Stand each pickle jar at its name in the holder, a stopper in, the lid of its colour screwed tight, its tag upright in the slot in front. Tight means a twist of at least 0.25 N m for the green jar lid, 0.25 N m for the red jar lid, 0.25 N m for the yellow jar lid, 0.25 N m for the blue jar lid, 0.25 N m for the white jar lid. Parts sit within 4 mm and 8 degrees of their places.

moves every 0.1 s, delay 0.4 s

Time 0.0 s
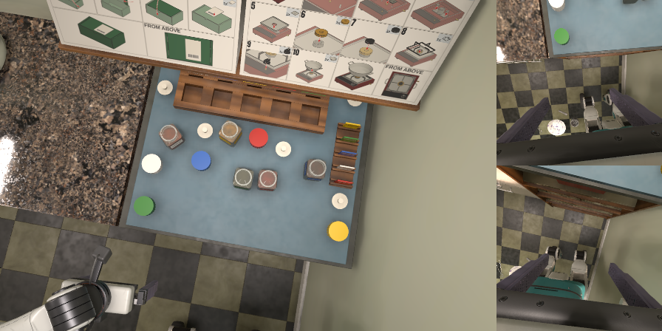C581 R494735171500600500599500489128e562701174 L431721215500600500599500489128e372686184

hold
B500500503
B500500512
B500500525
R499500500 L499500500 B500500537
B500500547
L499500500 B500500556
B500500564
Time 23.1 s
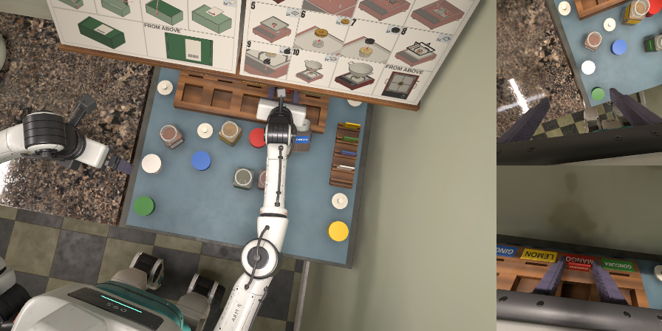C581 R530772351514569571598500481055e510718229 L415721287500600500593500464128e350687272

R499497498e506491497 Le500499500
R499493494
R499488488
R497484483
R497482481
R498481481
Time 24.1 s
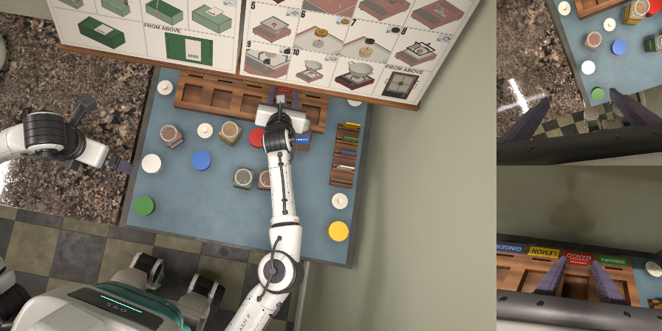C581 R529764343514569571598500481055e523704220 L415721287500600500593500464128e349686272

R542486464e528496464
R544497462499499500500e527502463
R543507461e525507463
R541514461e522510463
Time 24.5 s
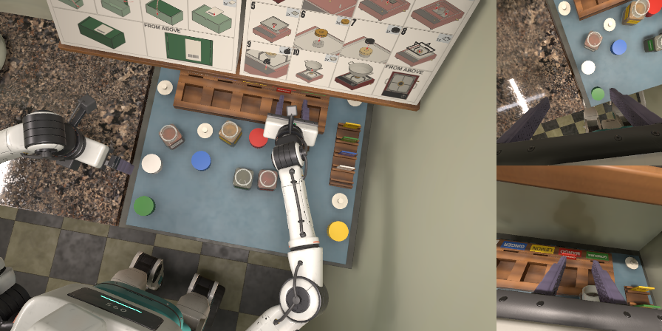C581 R538749330514569571598500481055e535694206 L415721287500600500593500464128e349686272

R539521461e519513464
R536525463
R530526467
R525524472
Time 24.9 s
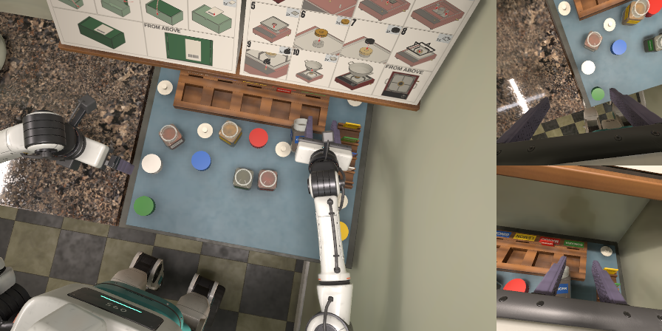C581 R559750311513569571598500481055e546697188 L416721287500600500593500464128e349686272

R517518480499499500500
R509512489
R504506496
hold
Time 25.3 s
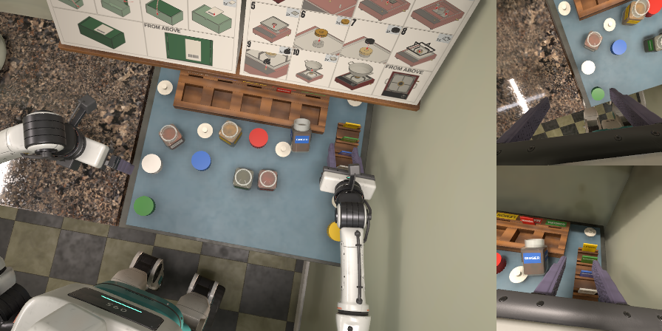C581 R572760298513569571598500482055e552704175 L416721287500600500593500464128e349686272

hold
hold
R501503503
R502507506500501500500
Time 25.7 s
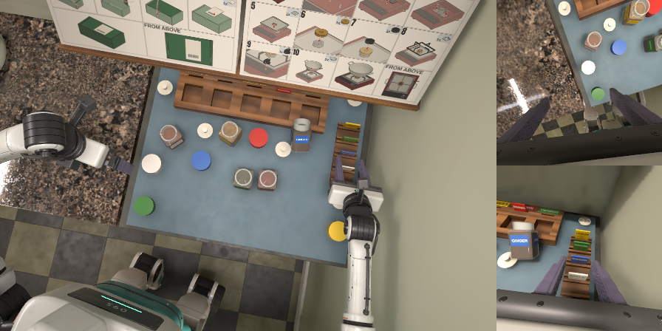C581 R576764293513570571598500483055e553706173 L415721287500600500593500464128e349686272

R502511511
R503513514
R503514515
R502513514
R502509509
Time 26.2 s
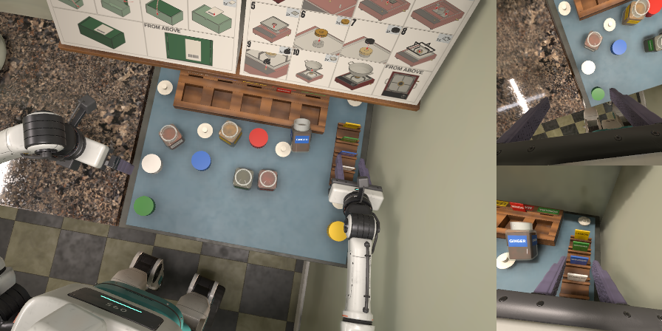C581 R576766295513570571598500482055e552707176 L415721287500600500593500464128e349686272

R501504504
hold
hold
hold
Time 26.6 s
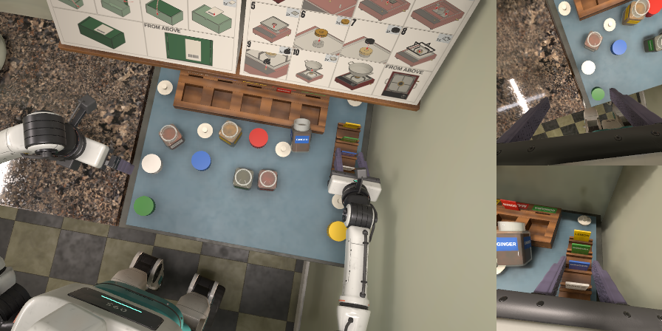C581 R577772301513570570598500482055e551710183 L416721287500600500593500464128e349686272

R501500500
hold
R500500500500500500460
R500500500500500500460e499496500
R500500500500500500460
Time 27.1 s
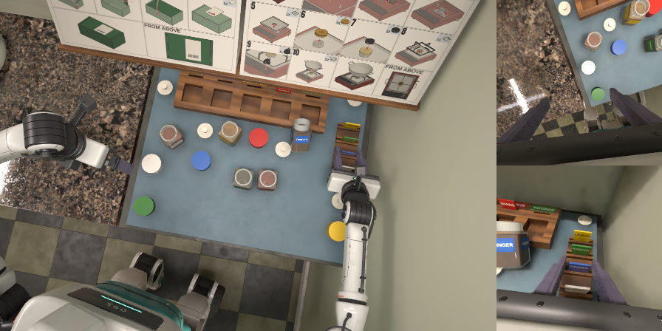C581 R577773302513570571598500482055e551710183 L415721287500600500593500464128e349686272

hold
R500500500500500500460
R500500500500500500490
R500500500500500500490
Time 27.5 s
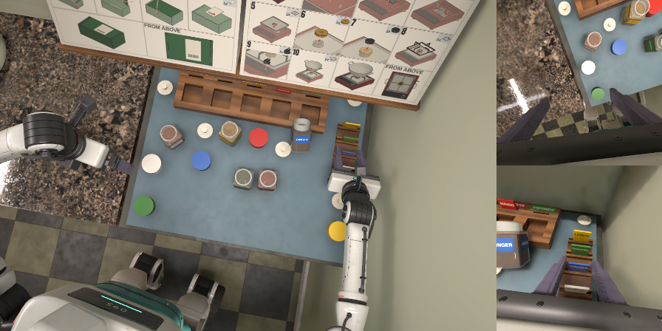C581 R577773302513570571598500482053e551709183 L415721287500600500593500464128e350687272

R500500500500500500490
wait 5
R500497500
R500492500
R500484500
R497476500
R488465503
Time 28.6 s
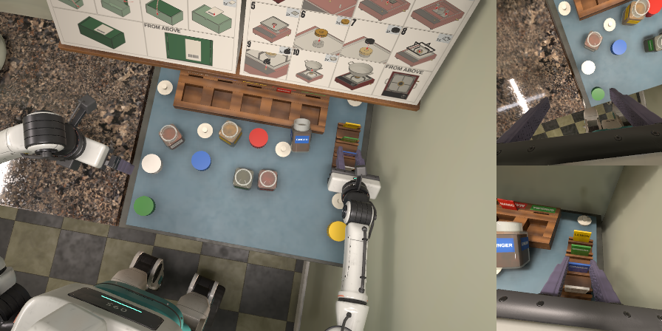C581 R577773302513570571598500482043e551709183 L416721287500600500593500464128e350687272

R477458507
R467460510e494476504
R460467512500501500500e491473508
R456473514500502500500
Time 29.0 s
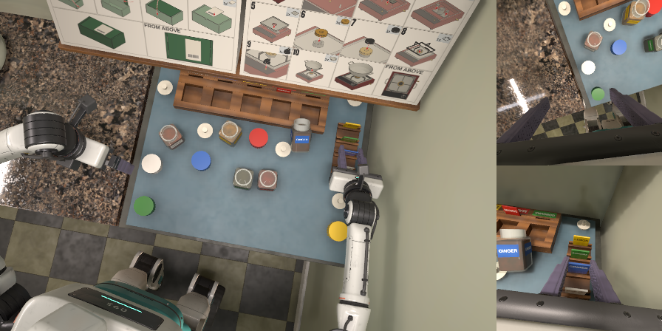C581 R576764302513569571598500481043e550705182 L416721287500600500593500464128e350687272

R454479515
R452485517500502500500
R451491518500503500500e482483523
R450500519500503500500e480486526
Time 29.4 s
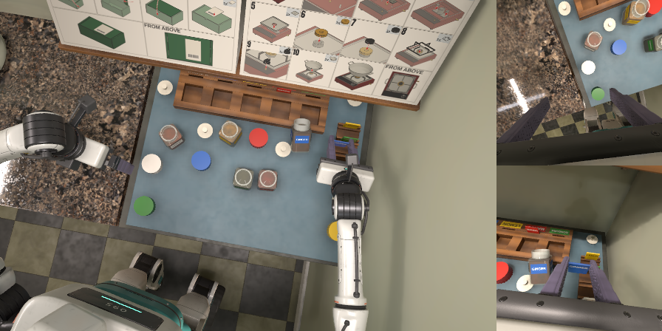C581 R561748307514569571598500480043e547694185 L415721287500600500593500464128e349686272

R451508519500502501500e479490528
R454518518500502501500
R459525518500502500500
R465526515500502500500
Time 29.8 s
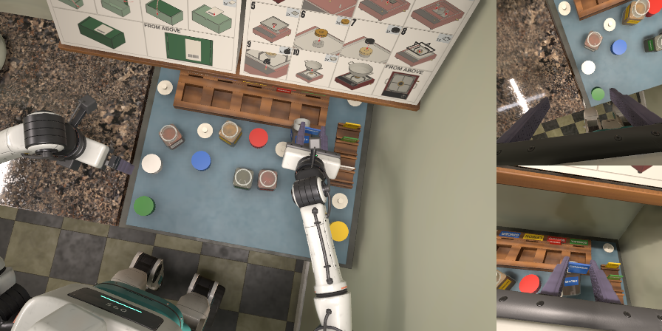C581 R540742314517569570597499476043e539687195 L415721287500600500593500464128e349686272

R471523512
R480517507e488504514
R489511504
R495504502
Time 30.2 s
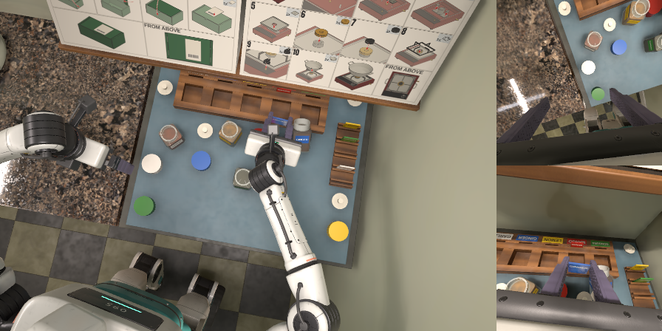C581 R520751322519570569596500473043e530687208 L415721287500600500593500464128e349686272

hold
hold
R500500500
B500500502
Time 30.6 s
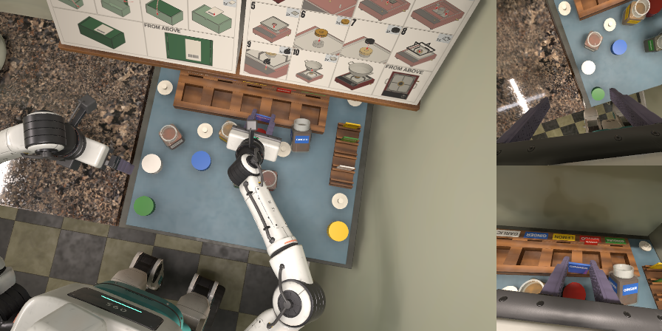C581 R513757325520570569596500472043e526689212 L415721287500600500593500464128e349686272

B500500511
B500500526
R498500500 L498500500 B500500536
B500500534
B500500520
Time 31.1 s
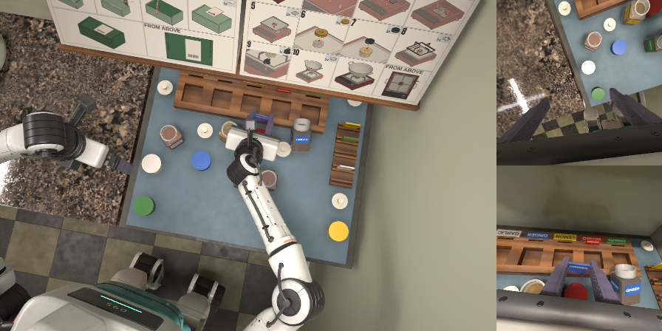C581 R511757327519570569597500474043e526689213 L414721287500600500594500465128e348686271

R503500500 L502500500
hold
hold
hold
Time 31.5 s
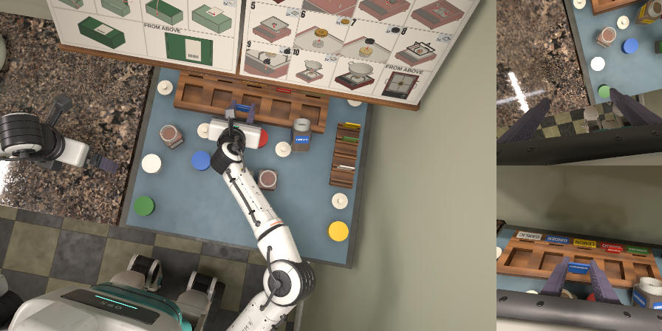C581 R495757334513570570598500482043e521689223 L403721286500600500596500474128e339686264

R498499504
R496499509
R492500518
R487501526
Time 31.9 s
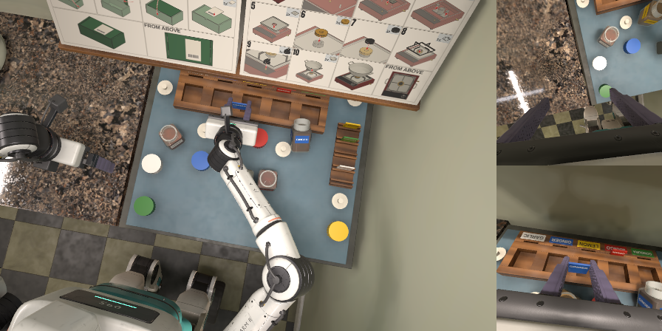C581 R496757334512570570598500483043e522689223 L403721286500600500596500474128e339686264

R483503534
R482506539501501500500
R484509535
R487511528
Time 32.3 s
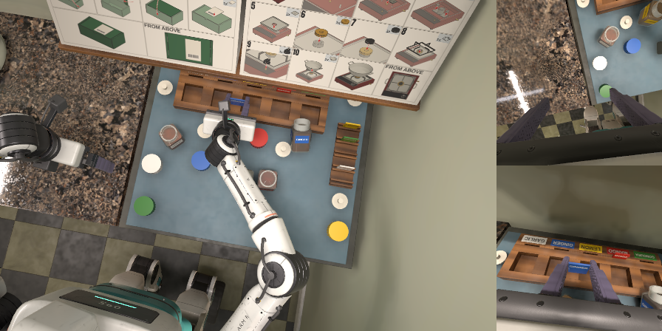C581 R494757340512570570598500483043e515692228 L403721286500600500596500474128e339686264

R492510517
R496509508
R499504503
R500501501
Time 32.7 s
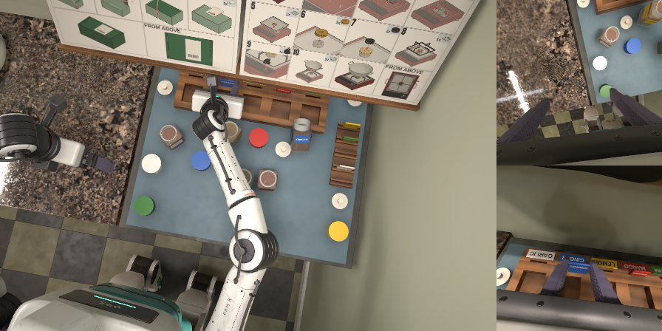C581 R486761355513570570598500482043e500703238 L403721286500600500596500474128e339686264

hold
hold
R501503500499501504500
R502505500499501507500
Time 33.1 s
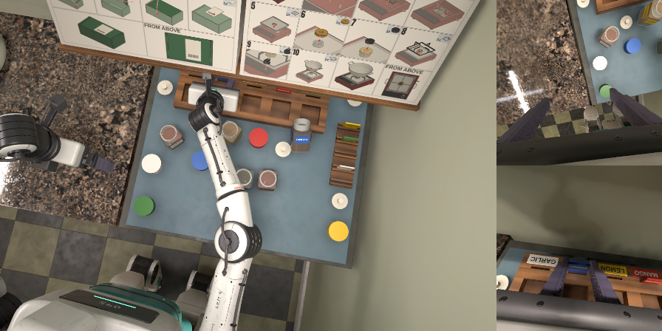C581 R485764359513570571598500482043e497706240 L403721286500600500596500474128e339686264

R502505500499500505500
R501504501500500502500
hold
R500501501
R500501499
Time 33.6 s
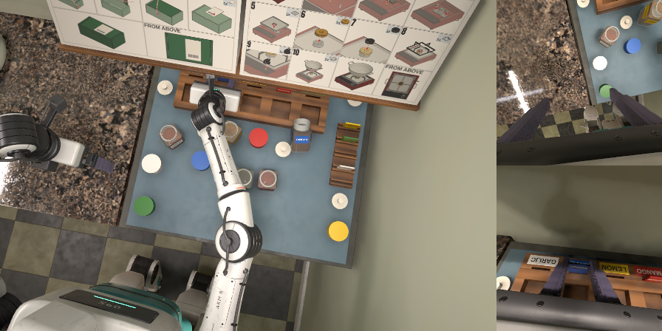C581 R485765359509571570598506481043e498708239 L403721286500600500596500474128e339686264

R500501496
R502501497
R502502499499500499500
R501502500498500497500
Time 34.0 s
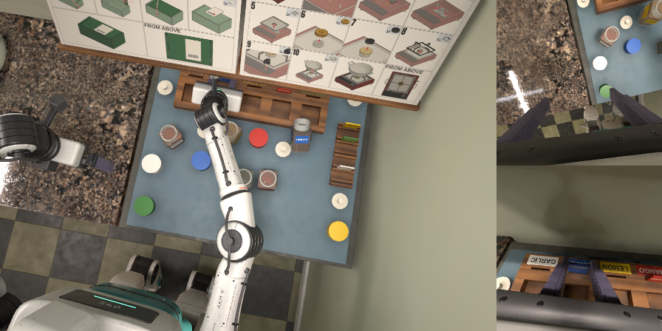C581 R485766359509571570598507481043e498709240 L403721286500600500596500474128e339686264

R499503500498500496500
R498503500499500496500
R498503500500500497500
R498502500500500498500
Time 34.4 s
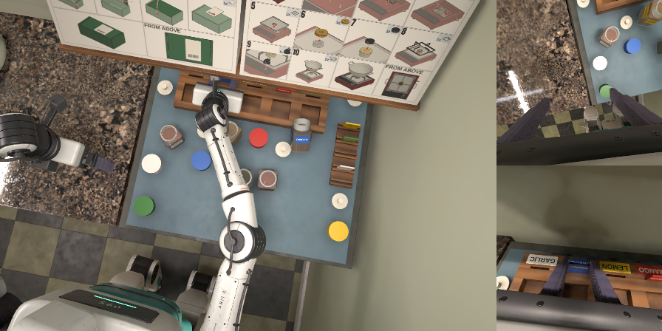C581 R485766359510571570598505481043e498709240 L403721286500600500596500474128e339686264

hold
hold
hold
hold
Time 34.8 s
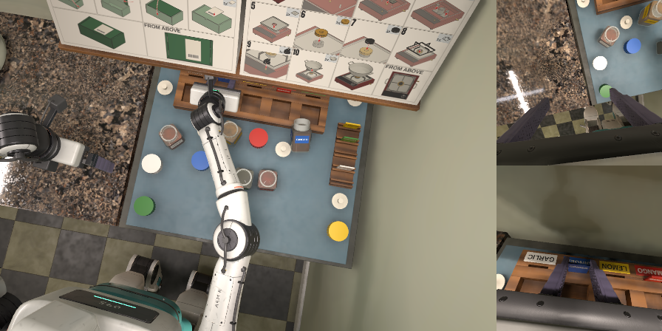C581 R485768359513571569598500481043e495709240 L403721286500600500596500474128e339686264

hold
R501500500
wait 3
R501504500e499499500
R500507500e498501501
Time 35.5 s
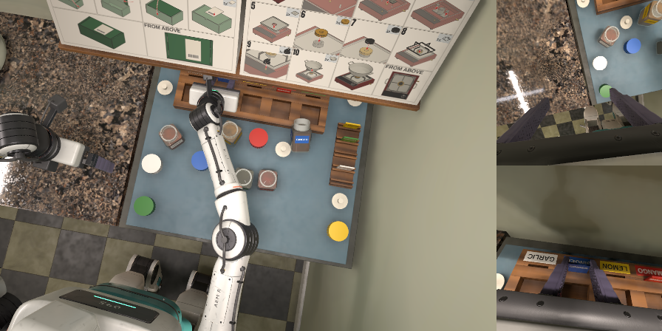C581 R485768359513571569598500481043e495709240 L403721286500600500596500474128e339686264

R500508500e498502501
R500507499e499503502
R500504500
R500503500
hold
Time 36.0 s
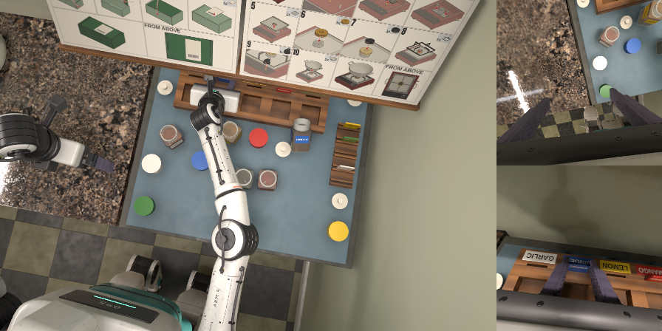C581 R485770359513571569598500481043e495710240 L403721286500600500597500474128e339686264

hold
R500501500499500500515
R500501500500500500512
hold
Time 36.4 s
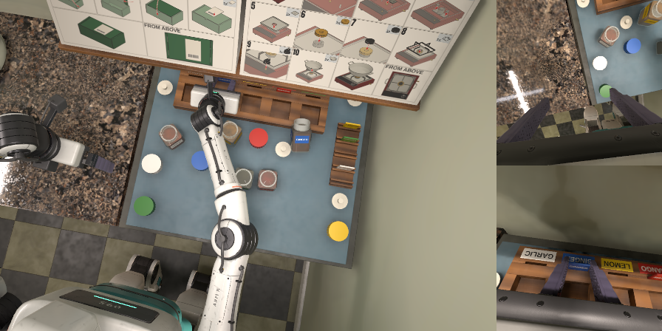C581 R485771359513571569598500481043e495711240 L403721286500600500596500474128e339687264

hold
hold
hold
hold
hold
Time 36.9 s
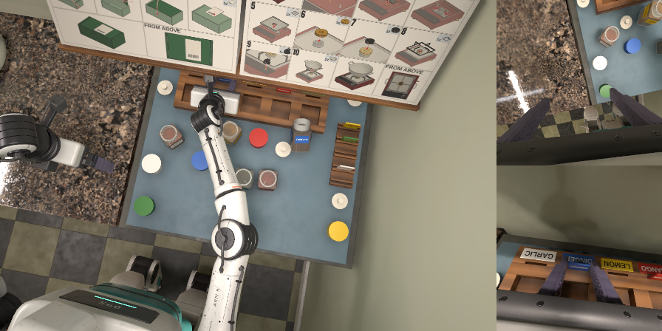C581 R485772359513571569598500481058e495711240 L403721286500600500596500474128e339687264

hold
hold
hold
R499497497500500500513
R499494494
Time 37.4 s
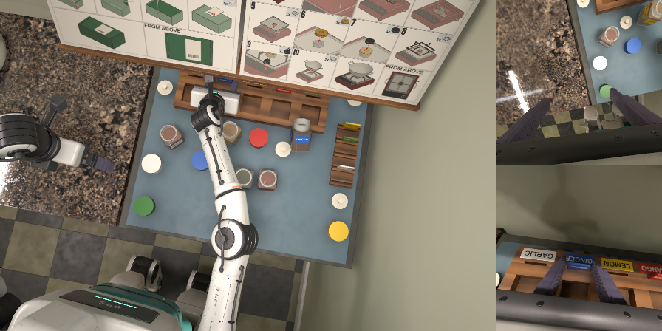C581 R485772359513571569598500481055e495711241 L403721286500600500596500474128e339687264

R499489490
R498486486
R498483484499500500500
R500483481498500500500
R514481475495499501500e524477486
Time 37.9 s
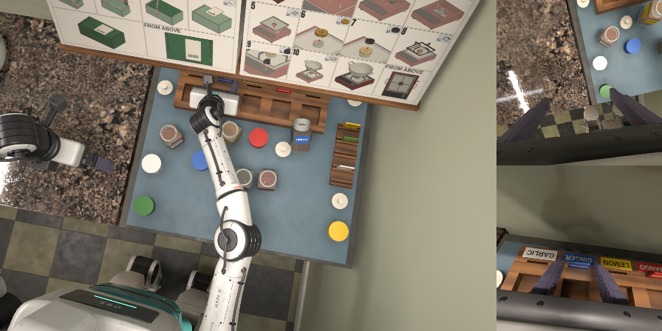C581 R484768356513571569598500481068e498707239 L403721286500600500596500474128e339687264

R530480470491498502500e532478480
R540482468490498502500
R542486468490497502500
R544489469489496502500
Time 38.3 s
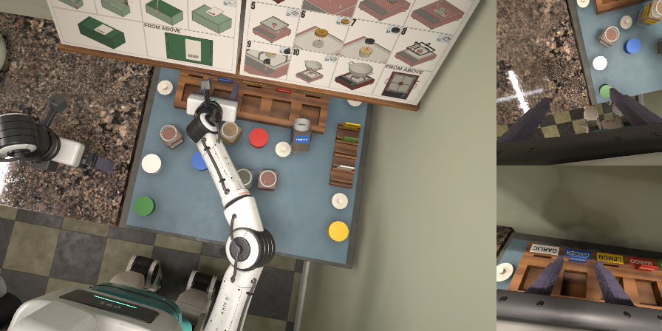C581 R486761348513573567598499481068e506697234 L403721286500600500596500474128e339687264

R546491469488496501500
R547493470488496501500e520499483
R548496471488496501500e514499489
R549501472487496501500
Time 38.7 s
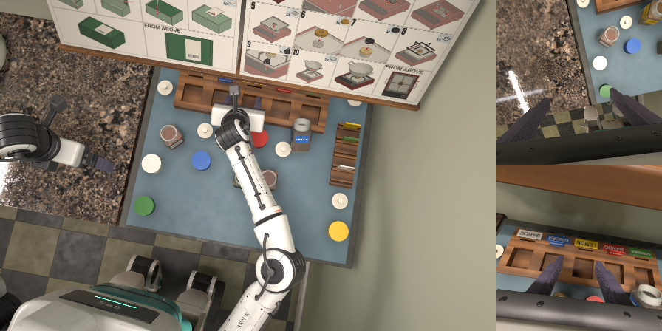C581 R504754334508582556599500486068e522692224 L403721286500600500596500474128e339686264

R548506474486495501500
R544511479486495500500
R535512485488496499500
R522510491492497499500
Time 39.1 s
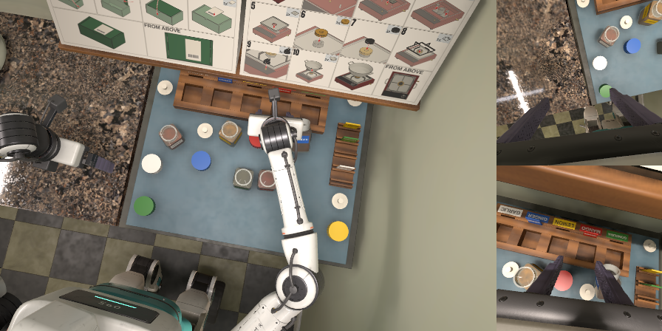C581 R525752321504591541600499492068e529693218 L403721286500600500596500474128e339686264

R511507496495499499500
R504503498497500499500
hold
hold
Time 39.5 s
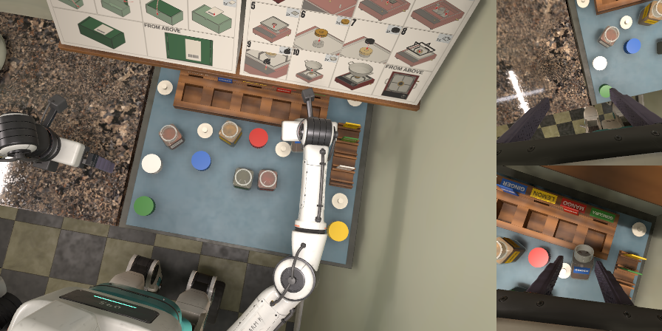C581 R541757314501597525600499499068e526699223 L403721286500600500597500474128e339686264

hold
R500504502501500501500
R500509504
R500515504
